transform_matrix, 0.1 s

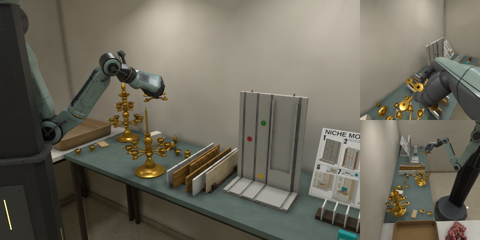R 206 -500 1238, 70 -17 -69, -24 -97 0, 13, tips 19 34 148, 21 77 150, 8 54 75, -14 51 67. Base. Camera -1029 -456 1484, 95 -12 -29, -13 -99 -3
matrix: 0.670 -0.243 0.702 0.206 -0.171 -0.970 -0.173 -0.500 0.723 -0.004 -0.691 1.238; gripper: 0.013; thumb: 0.019 0.034 0.148; index: 0.021 0.077 0.150; middle: 0.008 0.054 0.075; ring: -0.014 0.051 0.067
base: 0.000 0.000 0.000

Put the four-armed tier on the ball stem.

matrix: 0.674 -0.243 0.698 0.212 -0.171 -0.970 -0.172 -0.500 0.719 -0.003 -0.695 1.237; gripper: 0.000; thumb: 0.024 0.071 0.133; index: 0.028 0.041 0.134; middle: 0.008 0.053 0.076; ring: -0.013 0.051 0.068
base: 0.036 0.000 0.000
